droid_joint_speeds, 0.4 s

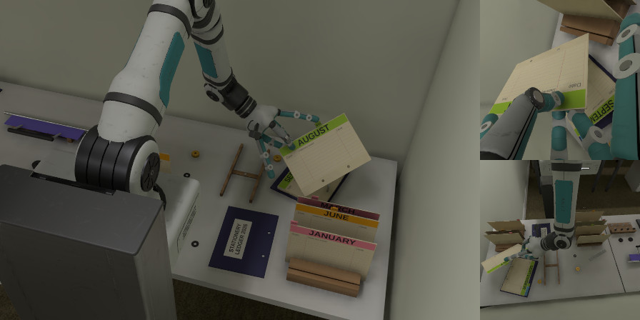R joints 3 54 102 -73 57 8, 556 -226 193, -5 -80 -60, 62 44 -64, 0, tips 0 -4 144, 100 -33 140, 4 6 150, -7 6 147, -94 -31 143. Torso joints 836. Base. Camera -487 -351 1135, 70 18 -69, 27 -96 2

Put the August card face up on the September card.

[-0.14, 0.36, -0.23, -0.25, 0.26, -0.30, 0.79, 0.000, 0.000, 0.000, 0.000, 0.000, 0.000, 0.000, 0.000, 0.000, 0.000, 0.000, 0.000, 0.000, 0.000, 0.000, 0.000, 0.000, 0.000, 0.000]
